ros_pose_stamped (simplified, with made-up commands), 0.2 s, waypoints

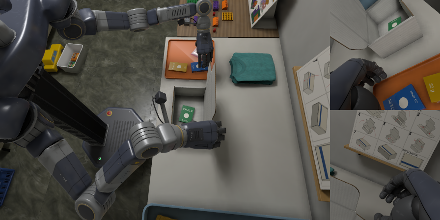R 619 -155 321, 27 37 -89, 96 0 29, 26, tips 15 26 124, 21 67 125, 4 67 125, -13 68 122, -27 70 109. L 603 286 87, -1 0 -100, -17 99 0, 77, tips 15 -1 125, 21 -93 125, 4 -93 125, -12 -93 122, -28 -95 107. Base. Camera 547 -346 901, -11 38 -92, 99 9 -8
right_pose: {position: {x: 0.6188, y: -0.1547, z: 0.3206}, orientation: {x: -0.666, y: -0.708, z: -0.233, w: 0.029}}
right_gripper: {position: 0.0260}
right_thumb: {thumb_x: 0.0146, thumb_y: 0.0263, thumb_z: 0.1244}
right_index: {index_x: 0.0208, index_y: 0.0672, index_z: 0.1251}
right_middle: {middle_x: 0.0041, middle_y: 0.0674, middle_z: 0.1253}
right_ring: {ring_x: -0.0126, ring_y: 0.0682, ring_z: 0.1218}
right_little: {little_x: -0.0272, little_y: 0.0700, little_z: 0.1093}
left_pose: {position: {x: 0.6027, y: 0.2865, z: 0.0866}, orientation: {x: 0.086, y: -0.996, z: 0.000, w: 0.003}}
left_gripper: {position: 0.0770}
left_thumb: {thumb_x: 0.0149, thumb_y: -0.0006, thumb_z: 0.1246}
left_index: {index_x: 0.0212, index_y: -0.0926, index_z: 0.1253}
left_middle: {middle_x: 0.0042, middle_y: -0.0926, middle_z: 0.1251}
left_ring: {ring_x: -0.0124, ring_y: -0.0929, ring_z: 0.1217}
left_little: {little_x: -0.0279, little_y: -0.0946, little_z: 0.1072}
base: {forward: 0.0000, left: 0.0000, turn_left: 0.000}

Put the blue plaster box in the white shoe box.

right_pose: {position: {x: 0.6188, y: -0.1543, z: 0.3207}, orientation: {x: -0.666, y: -0.708, z: -0.233, w: 0.029}}
right_gripper: {position: 0.0261}
right_thumb: {thumb_x: 0.0147, thumb_y: 0.0261, thumb_z: 0.1244}
right_index: {index_x: 0.0208, index_y: 0.0674, index_z: 0.1252}
right_middle: {middle_x: 0.0042, middle_y: 0.0671, middle_z: 0.1256}
right_ring: {ring_x: -0.0126, ring_y: 0.0682, ring_z: 0.1219}
right_little: {little_x: -0.0272, little_y: 0.0701, little_z: 0.1093}
left_pose: {position: {x: 0.6046, y: 0.2882, z: 0.0766}, orientation: {x: 0.085, y: -0.996, z: -0.001, w: 0.001}}
left_thumb: {thumb_x: 0.0150, thumb_y: -0.0005, thumb_z: 0.1246}
left_index: {index_x: 0.0211, index_y: -0.0926, index_z: 0.1257}
left_middle: {middle_x: 0.0042, middle_y: -0.0928, middle_z: 0.1251}
left_ring: {ring_x: -0.0124, ring_y: -0.0930, ring_z: 0.1216}
left_little: {little_x: -0.0279, little_y: -0.0948, little_z: 0.1073}
